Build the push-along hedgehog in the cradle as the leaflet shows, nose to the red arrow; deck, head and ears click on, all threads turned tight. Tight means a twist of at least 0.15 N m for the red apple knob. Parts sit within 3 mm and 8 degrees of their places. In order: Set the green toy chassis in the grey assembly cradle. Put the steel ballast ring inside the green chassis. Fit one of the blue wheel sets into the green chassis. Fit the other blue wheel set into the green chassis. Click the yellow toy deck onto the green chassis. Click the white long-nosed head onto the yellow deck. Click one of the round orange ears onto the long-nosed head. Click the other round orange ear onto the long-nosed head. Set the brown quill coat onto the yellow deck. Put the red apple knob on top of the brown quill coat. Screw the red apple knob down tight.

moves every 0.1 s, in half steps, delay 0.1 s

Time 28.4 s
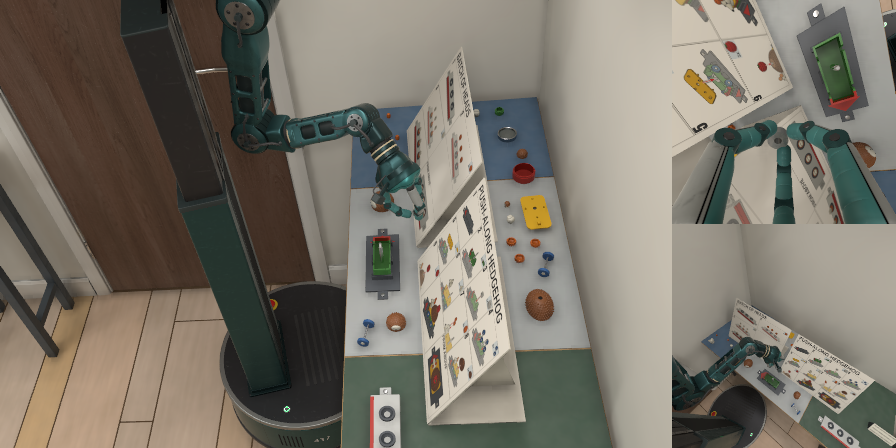C546 R504814556525596488449524583020t500482654i511506651m479512654e418776595

Rm511497496 B475500484
R494498498m511497496 B461501474
Rm511497496 B456501469
Rm511497496 B461501473
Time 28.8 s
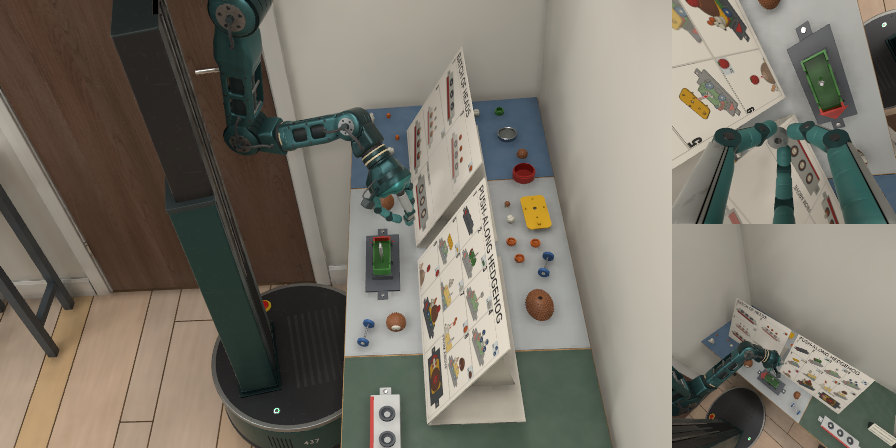C546 R496814552524596487452524584020t500482654i511506651m479512654e410776593

Rm511497496 B475501483
Rm511497496
R519506504500500502500m511497496
Rm511497496
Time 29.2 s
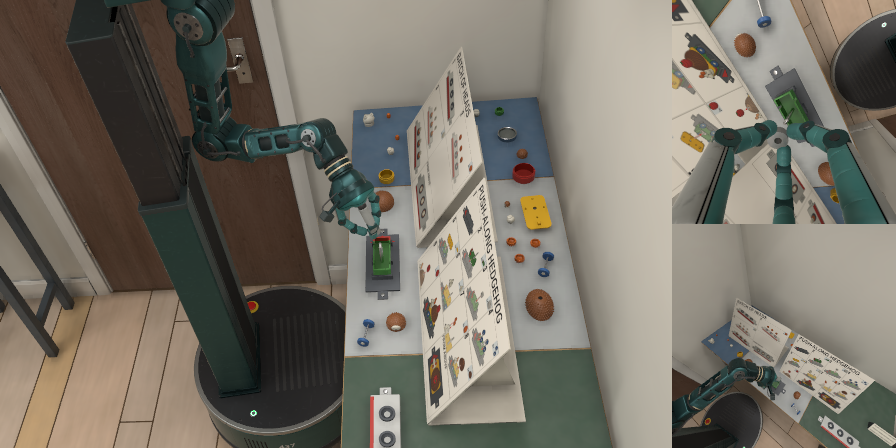C546 R479813545525596486457524587020t500482654i511506651m479512654e399776591

Rm511497496
Rm511497496
Rm511497496
R496498500m511497496
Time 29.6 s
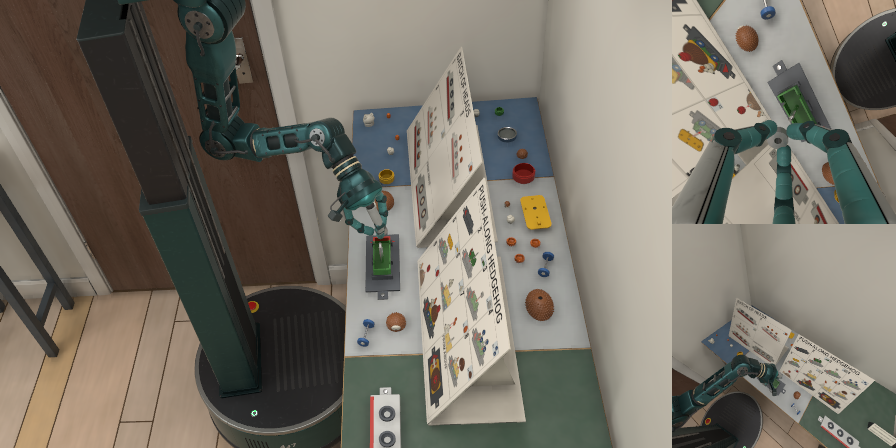C546 R482814545524596486457523587020t500482654i511506651m479512654e400776591

Rm511497496
Rm511497496
Rm511497496
R498500498500500502500m511497496
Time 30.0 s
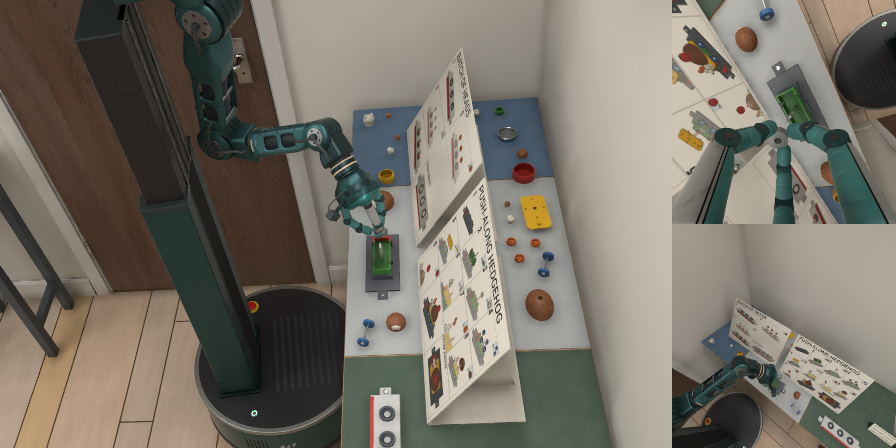C546 R482814546524596486456523587020t500482654i511506651m479512654e399776591

R496500498505500510500m511497496
R500506500512500517500m511497496
R506514497517500526500m511497496
R508522497519500532500m511497496
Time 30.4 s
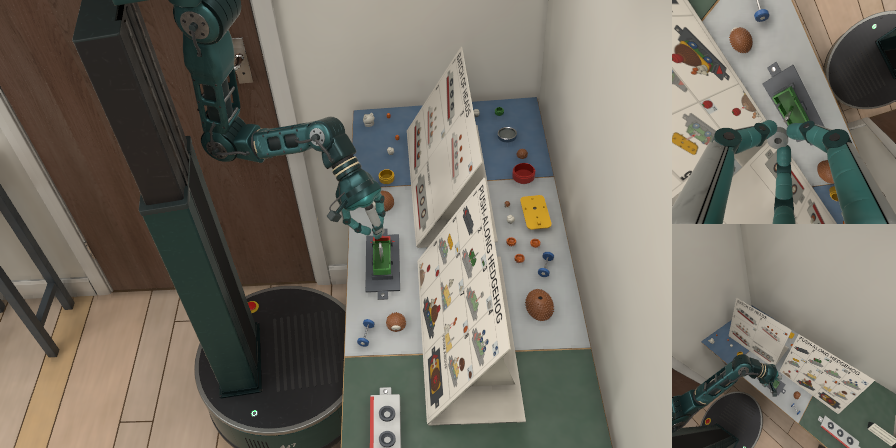C546 R481814546518598490455518588020t500482654i511506651m479512654e403777590

R504530498515500527500m511497496
R498534500508500515500m511497496
R496524500m511497496
Rm511497496
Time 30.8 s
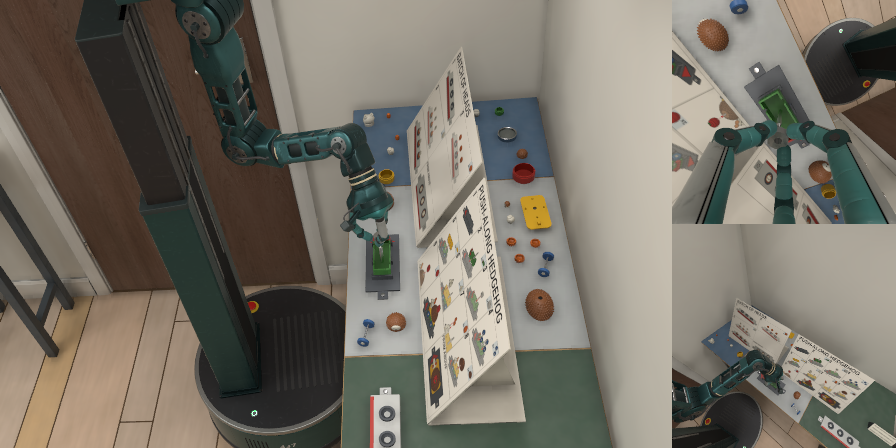C546 R481821545500600500454500589020t500482654i511506651m479512654e413777586

R500500500m511497496
Rm511497496
Rm511497496
Rm511497496
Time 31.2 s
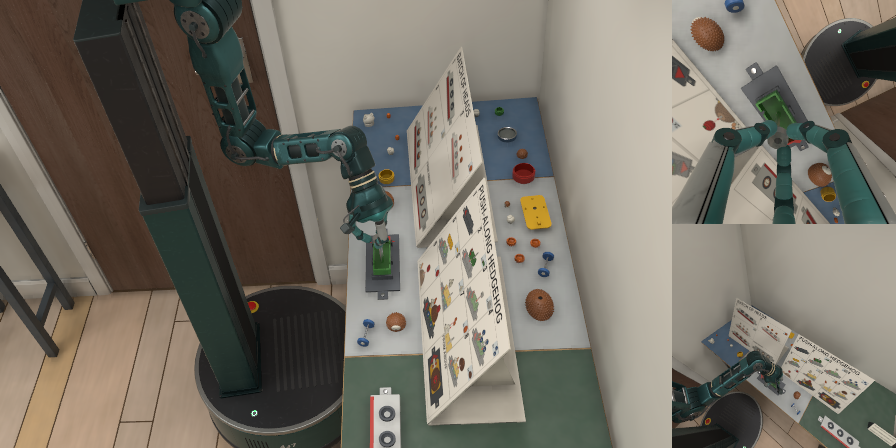C546 R481822546500600500454500589020t500482654i511506651m479512654e413777586

Rm511497496
Rm511497496
Rm511497496
Rm511497496
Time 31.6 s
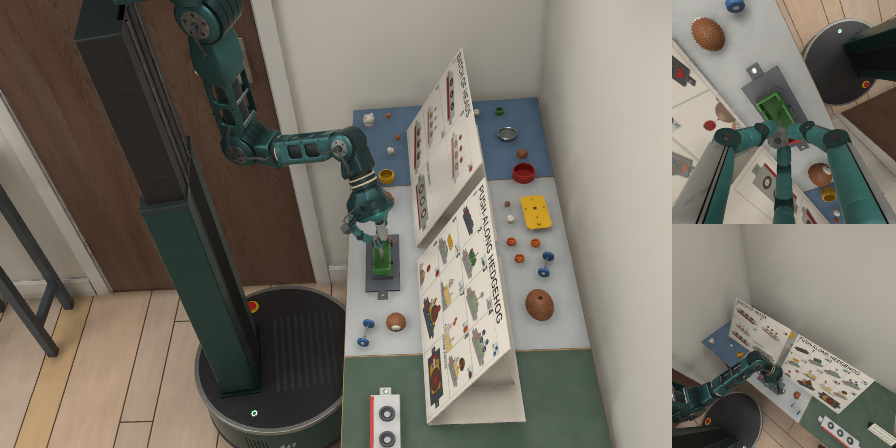C546 R481822546500600500454500589020t500482654i511506651m479512654e413777586

Rm511497496
Rm511497496
R500500500m511497496
R502504500m511497496
R506510499m511497496
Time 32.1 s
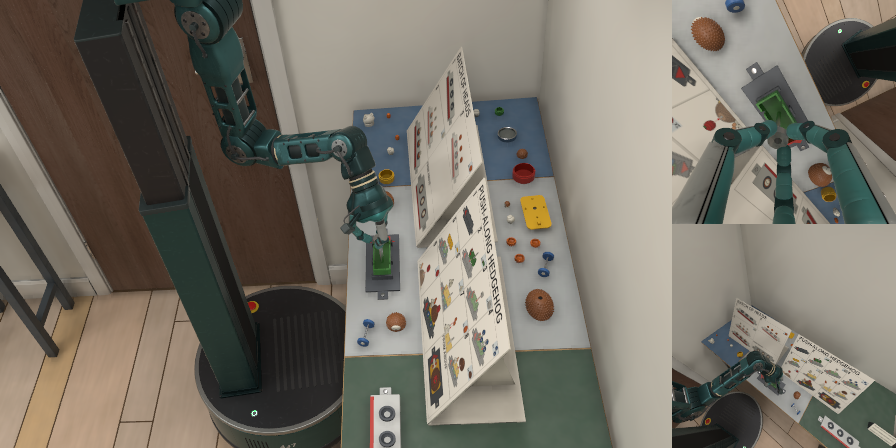C546 R481822546500600500454500589020t500482654i511506651m479512654e413777586

R504514500m511497496
R502518500m511497496
R500528500m511497496
R500538500m511497496
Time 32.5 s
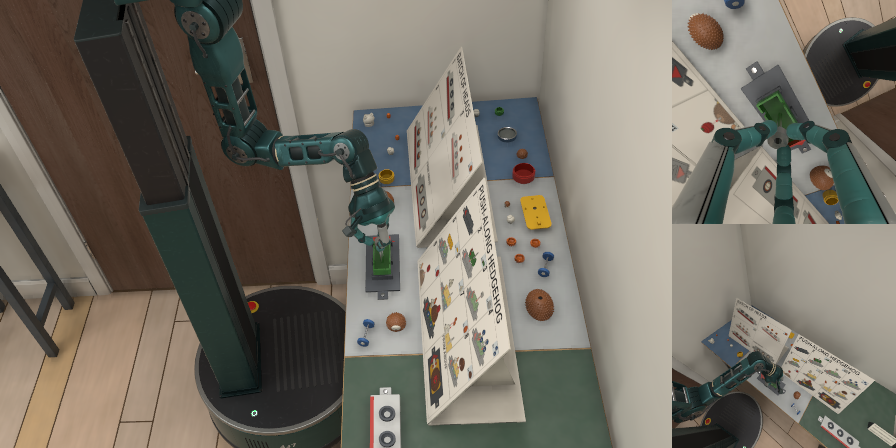C546 R482824545500600500453500589020t500482654i511506651m479512654e413777586

R498546502m511497496
R500548502m511497496
R500544500m511497496
R500534500m510497496
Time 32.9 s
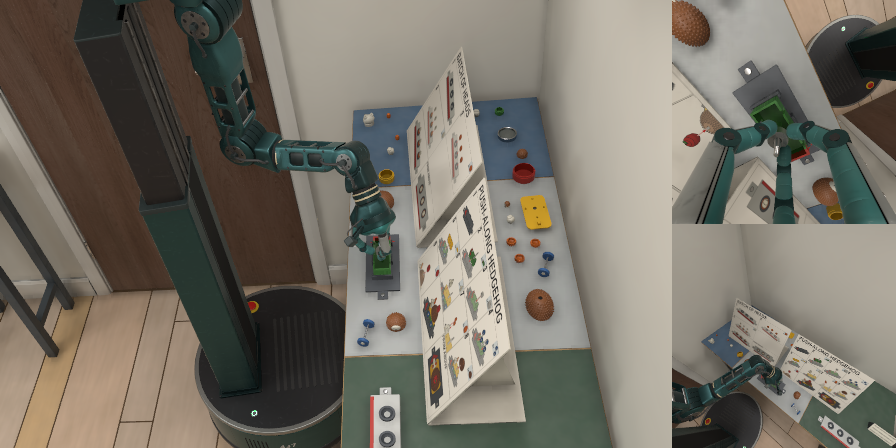C546 R482833546500600500454500589020t500481654i511506651m479512654e413777586

R500524500m510497496
R502526502
R504524502502500500500
hold
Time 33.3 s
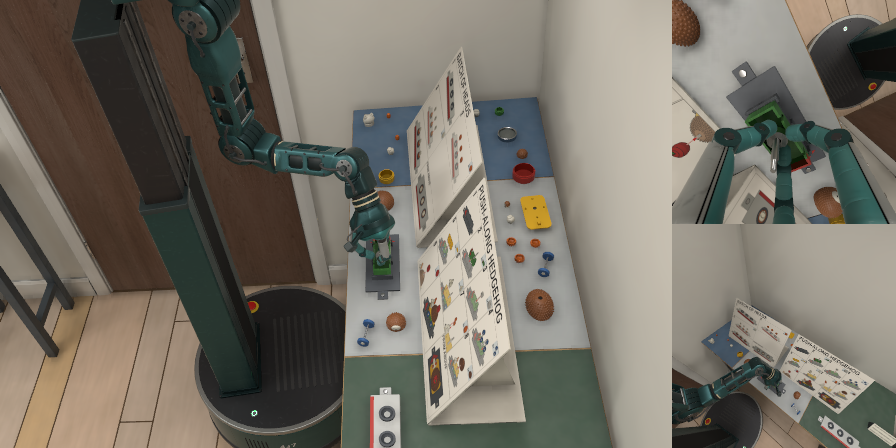C546 R481837545500600499454501589019t500481654i510506648m479512654e413777586

R506522501
hold
hold
hold
hold
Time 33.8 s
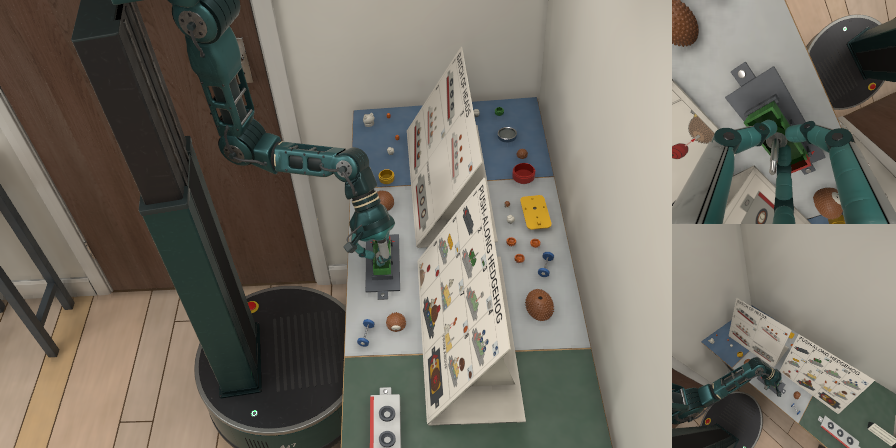C546 R481837545500600499453501589019t500481654i510506647m479512654e413777586

R506508501
R506498501
R504498502
hold
hold
